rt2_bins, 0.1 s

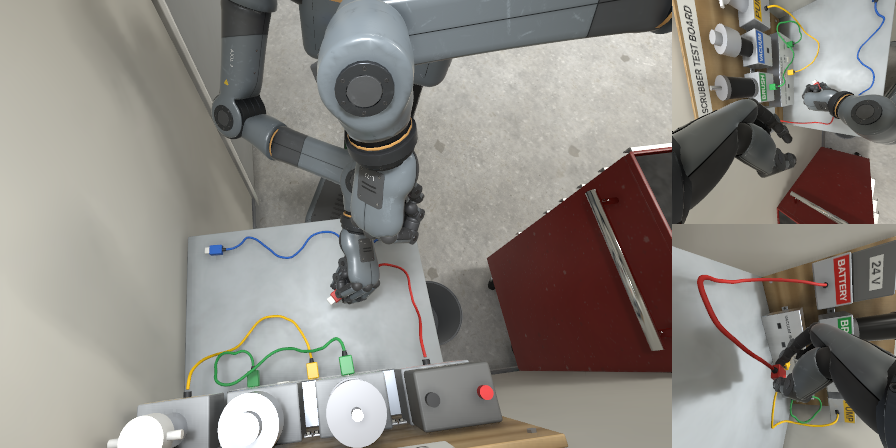R 524 75 92, 50 -37 -78, 71 69 13, 6, tips 15 31 123, 25 61 125, 6 45 63, -14 43 56. L 447 138 362, -39 53 -76, -84 13 52, 6, tips 17 -30 124, 25 -63 125, 6 -43 75, -13 -40 67. Base. Camera 656 113 792, -35 -12 -93, -32 95 -1

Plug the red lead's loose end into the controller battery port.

0 128 128 128 128 128 128 255 128 128 128 128 128 128 128 128 128 128 128 128 128 128 128 128 128 128 238 128 128 128 128 128 128 128 128 128 128 128 128 128 128 128
